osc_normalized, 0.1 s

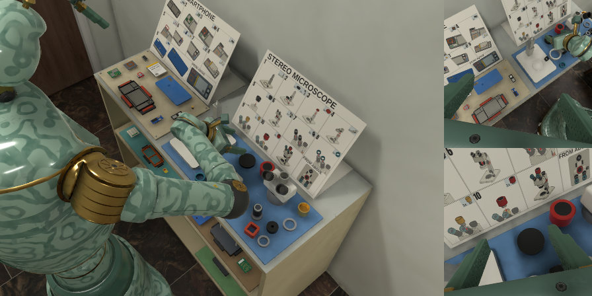R 538 -203 122, 66 -38 -65, -50 -87 1, 77. L 453 175 496, 40 -46 -80, -85 -50 -14, 110. Base. Camera -123 -657 1139, 48 37 -80, 61 -79 0

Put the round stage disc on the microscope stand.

[0.005, -0.011, -0.054, 0.006, -0.005, -0.108, -0.34, 0.000, 0.000, 0.000, 0.000, 0.000, 0.000, -1.00, 0.000, 0.000, 0.000]
